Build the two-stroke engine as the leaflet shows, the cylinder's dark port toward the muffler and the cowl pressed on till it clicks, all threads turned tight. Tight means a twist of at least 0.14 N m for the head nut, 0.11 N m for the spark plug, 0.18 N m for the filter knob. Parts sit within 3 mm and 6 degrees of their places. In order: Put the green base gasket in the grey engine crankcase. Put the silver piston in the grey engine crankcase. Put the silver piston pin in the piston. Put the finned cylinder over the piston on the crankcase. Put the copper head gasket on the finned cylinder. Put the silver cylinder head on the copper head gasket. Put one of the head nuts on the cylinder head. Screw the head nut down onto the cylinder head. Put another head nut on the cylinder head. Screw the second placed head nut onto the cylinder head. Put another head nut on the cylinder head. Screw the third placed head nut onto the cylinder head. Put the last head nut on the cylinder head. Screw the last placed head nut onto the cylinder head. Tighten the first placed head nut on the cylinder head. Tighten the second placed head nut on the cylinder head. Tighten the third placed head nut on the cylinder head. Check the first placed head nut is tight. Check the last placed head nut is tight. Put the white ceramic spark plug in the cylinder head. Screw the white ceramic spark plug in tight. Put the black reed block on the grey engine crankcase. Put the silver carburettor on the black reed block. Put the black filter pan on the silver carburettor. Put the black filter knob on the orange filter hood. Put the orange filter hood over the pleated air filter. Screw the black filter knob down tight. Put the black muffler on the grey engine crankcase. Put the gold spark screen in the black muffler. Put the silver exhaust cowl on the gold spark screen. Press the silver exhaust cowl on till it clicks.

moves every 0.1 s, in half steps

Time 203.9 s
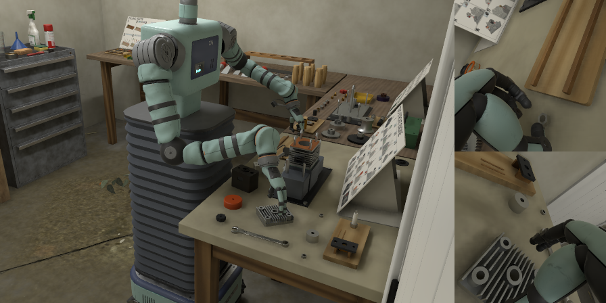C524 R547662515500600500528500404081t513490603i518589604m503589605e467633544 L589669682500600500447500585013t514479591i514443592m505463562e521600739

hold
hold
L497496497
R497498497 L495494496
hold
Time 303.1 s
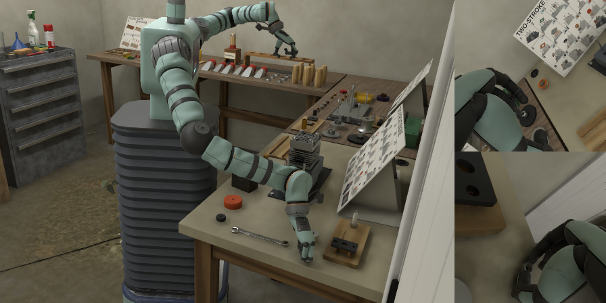C524 R561674468500600500513500401004t514526591i515549591m505536562e489602497 L567583667500600500412500547025t514486591i513435592m505463562e510551741

hold
Rt501507497i501493497m500500497
Rm500500497
hold
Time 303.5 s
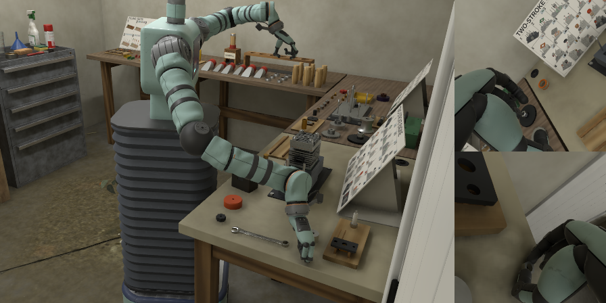C524 R561675468500600500514500401003t515527590i515549591m505537558e488602497 L567583666500600500412500547025t514486591i513435592m505463562e510551742

Rm500500497
R499492502
R498464506500498500500e494482486
R498436514500496500500m500501498e487468475
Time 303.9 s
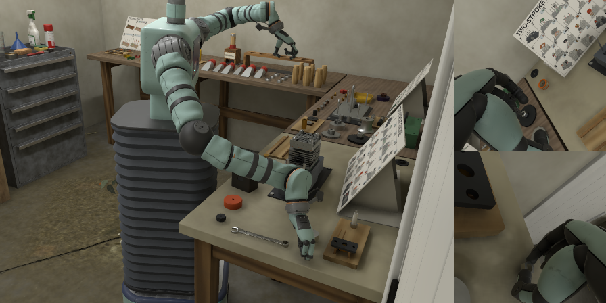C524 R561671468500600500514500401003t515527590i515549591m506537555e488600495 L567583666500600500412500547025t514486591i513435592m505463562e510551741

R499438531500484500500
R499452550500470500500
R500460561500466500500
R503464566500464500500
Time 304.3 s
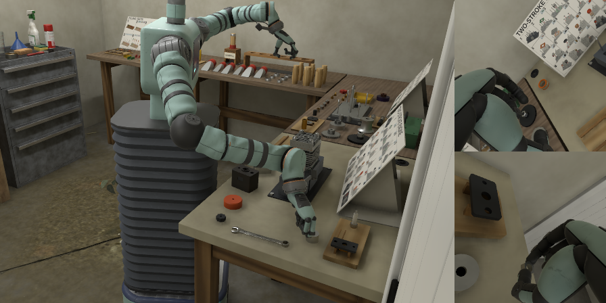C524 R562660478501600500532499405004t515527590i515549591m506538553e482595490 L567583666500600500412500547025t514486591i513435592m505463562e510551742

R502466568500464500500
R502468568502464501500
R502466568502464501500
R502466568502462501500
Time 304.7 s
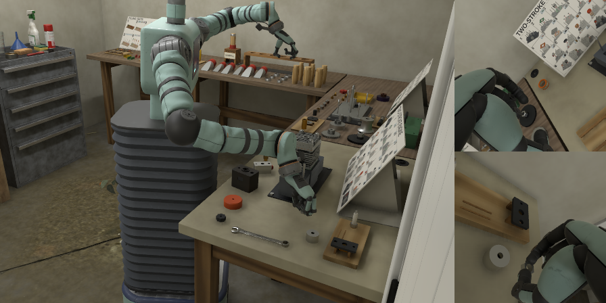C524 R563654493501600500557499418004t515527590i515549591m506538553e480591488 L567583667500600500412500547025t514486591i513435592m505463562e510551741

R500466569500462500500
R500466567500464500500
R502466568502464501500e509484497
R502466568502464501500e510480495
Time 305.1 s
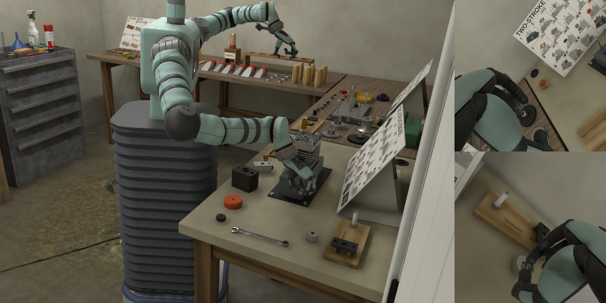C524 R563647508500600500577499437004t515527590i515549591m506538553e480588487 L567583667500600500412500547025t514486591i513435592m505463562e510551741

R500468567500464500500e509490499
R502468568500464500500e509494499
R502466568502464501500
R500466567502464501500
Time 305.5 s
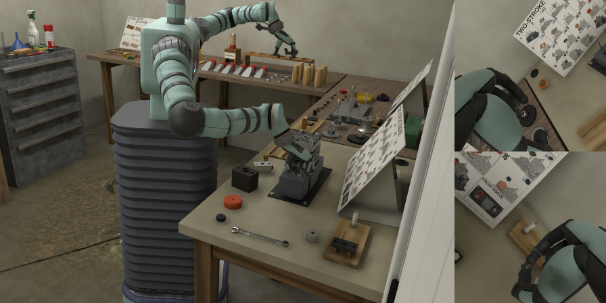C524 R564640522500600499592499460004t515527590i515549591m506538553e483586487 L567583667500600500412500547025t514486591i513435592m505463562e510551741

R500466567502464501500
R503466566502464501500
R503466566501464498500
R500468567501464498500
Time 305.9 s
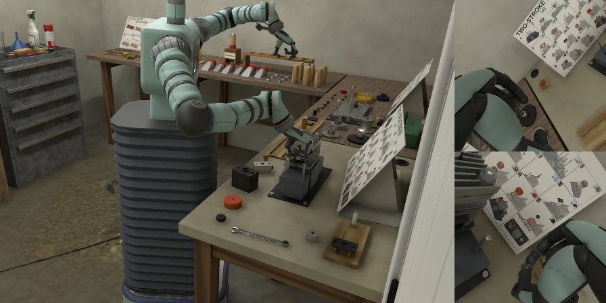C524 R565633537501600500599499487004t515527590i515549591m506538553e488585488 L567583667500600500412500547025t514486591i513435592m505463562e510551741

R500468567500464500500
R501466565502464501500
R501466565502464501500
R501470565500464500500
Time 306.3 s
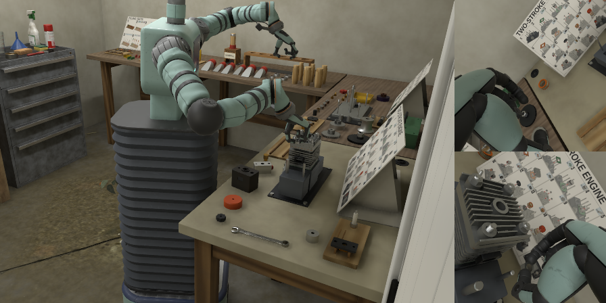C524 R566626552501600500599499515004t515527590i515549591m506538553e495585491 L567583667500600500412500547025t514486591i513435592m505463562e510551741

R502476561500468500500i501492496m500500499
R501484552502472501500
R499500537502478501500
R499510523500488500500
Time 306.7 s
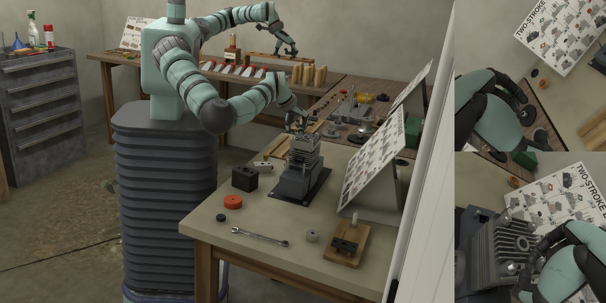C524 R566624564500600500593500536004t515527590i515548592m506538552e501586495 L567583667500600500412500547025t514486591i513435592m505463562e510551741

R499506510500496500500
hold
R496498499
hold
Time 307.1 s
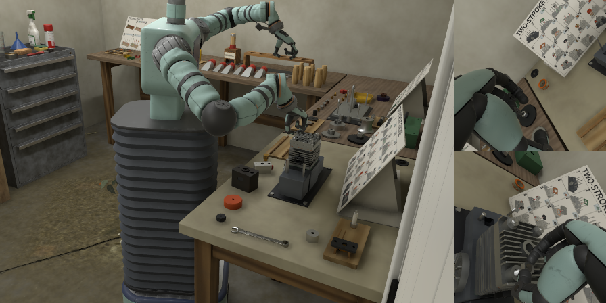C524 R566625565500600500592500538004t515527590i515548592m506538552e502587495 L567583667500600500412500547025t514486591i513435592m505463562e510551742

R498498499
hold
R498498499
R499498498
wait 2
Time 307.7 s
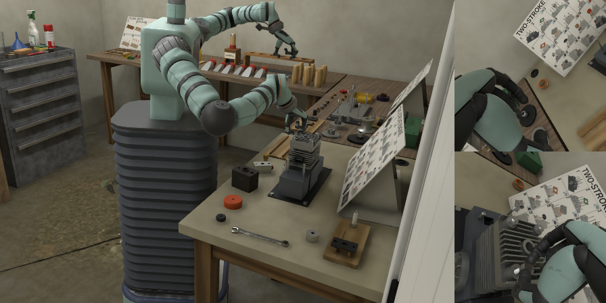C524 R566625565500600500593500538004t515527590i515548592m506538552e502587495 L567583667500600500412500547025t514486591i513435592m505463562e510551742

hold
R498498501503500497500
R499500502504500495500
R500504500
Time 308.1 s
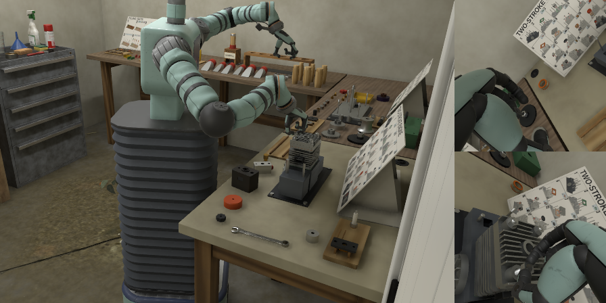C524 R567626565502600501592497538004t515527590i515548592m506538552e501588495 L567583667500600500412500547025t514486591i513435592m505463562e510551742

R498508499
R498508499
R498508499
hold
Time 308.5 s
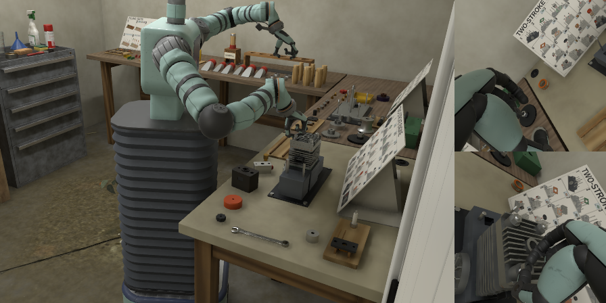C524 R567628565502600502593497538004t515527590i515548592m506538552e500590495 L567583667500600500412500547025t514486591i513435592m505463562e510551742

hold
R496500499500498500500t500505498i501494496
Rt500502500i500498499
Rt500499500i500501500
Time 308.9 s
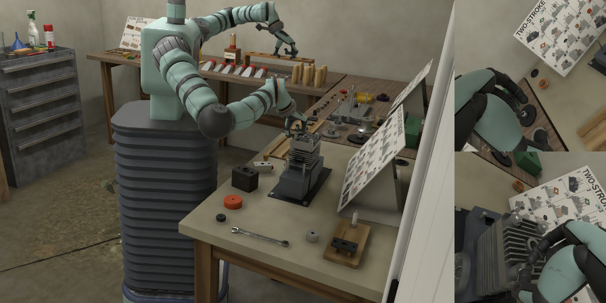C524 R567628565502600502592497539004t515527590i515549591m506538552e500590495 L567583667500600500412500547025t514486591i513435592m505463562e510551741

R498498499500502500500t500498500
R498498499t500497500i500502500
Rt500497500i500502500
Rt499496500i499504500
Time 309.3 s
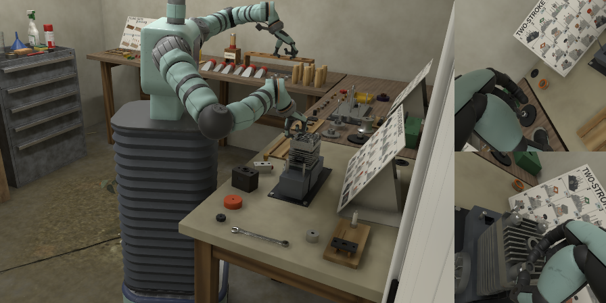C524 R567628565502600502593497538008t515524590i515551591m506538552e500590495 L567583667500600500412500547025t514486591i513435592m505463562e510551741

Rt500499500i499504500m500500501
R499496498i500504500m500499505
R502494486499500502500i500502500m500498506
R509494478497500503500m500499506
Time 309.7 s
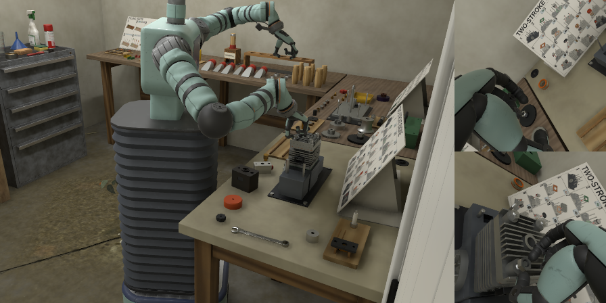C524 R567628563501600501593498538010t515523590i515555592m506536557e500589495 L567583667500600500412500547025t514486591i513435592m505463562e510551741

R516494488497498503500m500500505
R519496506m500501504
R505496518500500500500
R486496525
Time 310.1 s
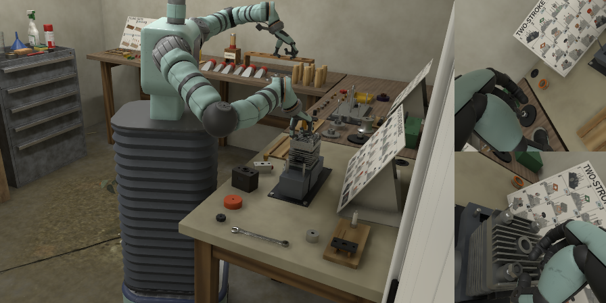C524 R570628564500600500592500538010t512523590i515555592m506537562e503588496 L567583666500600500412500547025t514486591i513435592m505463562e510551741

R485496535
R485498541t505500500
R468498524
R456498499t510502499
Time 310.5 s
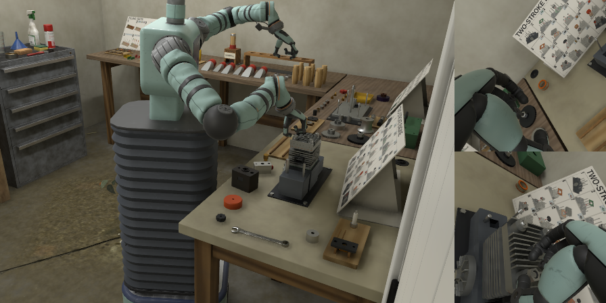C524 R565627568500600500592500539011t514523591i515555592m506537562e504590497 L567582666500600500412500547025t514486591i513435592m505463562e510551741

R476498482
R502498473t500501500
R508498467t499500500
R510498459i499501500
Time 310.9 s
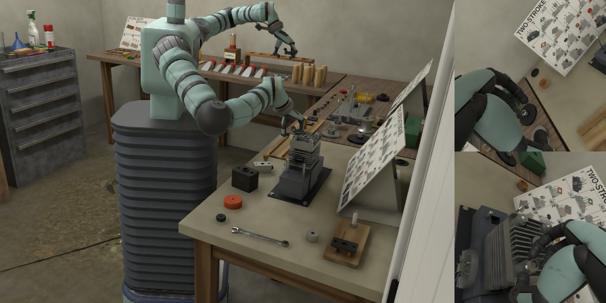C524 R564627564500600500592500539012t515523591i515560593m506537562e499588494 L567583668500600499412500547025t514486591i513435592m505463562e510551742

R530500471
R541500502i499496499
R521498521
R493496531i500499500
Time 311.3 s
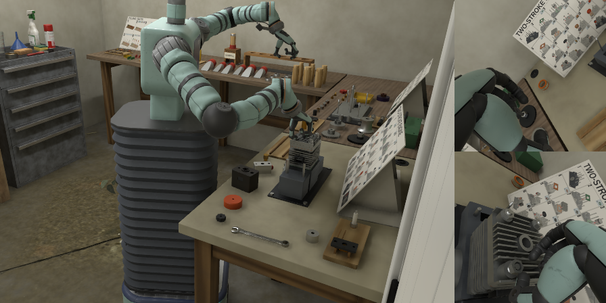C524 R570628563500600500592500538011t513523590i514556592m506537562e503588496 L567583666500600500412500547025t514486591i513435592m505463562e510551741

R486494538
R485494541
R471496520t506503499
R459498490t504503498
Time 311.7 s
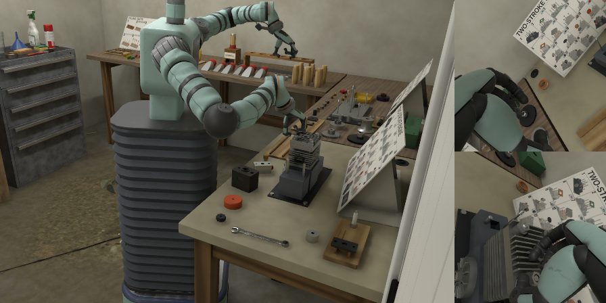C524 R565628568500600500592500539011t514523591i514556592m506537562e504590497 L567583667500600500412500547025t514486591i513435592m505463562e510551741

R477498474t501501499
R501498471
R506498466
R510498459
